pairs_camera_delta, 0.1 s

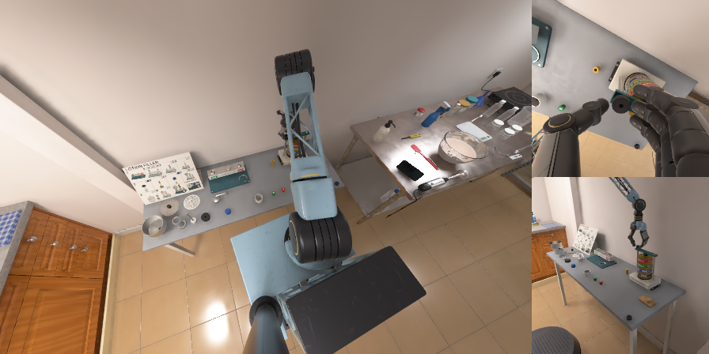R 148 -302 1255, 0 52 85, 74 -58 35, 38, tips 0 -32 175, 30 29 178, 0 29 178, -30 29 178. Camera 1201, 0 -52 -85

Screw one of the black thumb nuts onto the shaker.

position x=+0 y=+0 z=+0 rotation rx=+0.0 ry=-13.4 rz=-21.7 thumb thumb_x=+0 thumb_y=+0 thumb_z=+0 index index_x=+0 index_y=+0 index_z=+0 middle middle_x=+0 middle_y=+0 middle_z=+0 ring ring_x=+0 ring_y=+0 ring_z=+0
